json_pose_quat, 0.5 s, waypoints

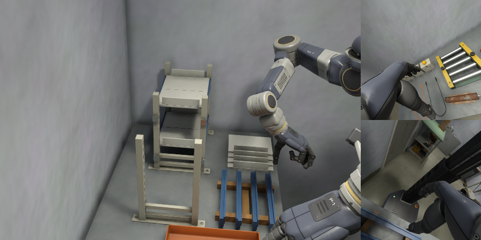R 245 -209 1044, 0 0 -100, -99 15 0, 76, tips 15 1 124, 23 89 126, 6 93 125, -10 40 66, -21 39 60. L 434 402 1309, 0 0 -100, -100 0 0, 96, tips 15 12 123, 21 -106 124, 4 -106 125, -13 -107 122, -28 -104 102. Base. Camera 636 831 1812, -3 -86 -51, -100 3 1
{"right": {"position": [0.245, -0.209, 1.044], "rotation": [0.000, -0.653, 0.758, 0.002], "gripper": 0.076, "thumb": [0.015, 0.001, 0.124], "index": [0.023, 0.089, 0.126], "middle": [0.006, 0.093, 0.125], "ring": [-0.010, 0.040, 0.066], "little": [-0.021, 0.039, 0.060]}, "left": {"position": [0.434, 0.402, 1.309], "rotation": [0.001, 0.707, -0.707, 0.000], "gripper": 0.096, "thumb": [0.015, 0.012, 0.123], "index": [0.021, -0.106, 0.124], "middle": [0.004, -0.106, 0.125], "ring": [-0.013, -0.107, 0.122], "little": [-0.028, -0.104, 0.102]}, "base": [0.000, 0.000, 0.000]}

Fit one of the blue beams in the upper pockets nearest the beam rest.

{"right": {"position": [0.288, -0.216, 0.948], "rotation": [0.000, -0.653, 0.758, 0.001], "gripper": 0.035, "thumb": [0.015, 0.022, 0.124], "index": [0.024, 0.073, 0.126], "middle": [0.006, 0.069, 0.125]}, "left": {"position": [0.435, 0.402, 1.309]}}
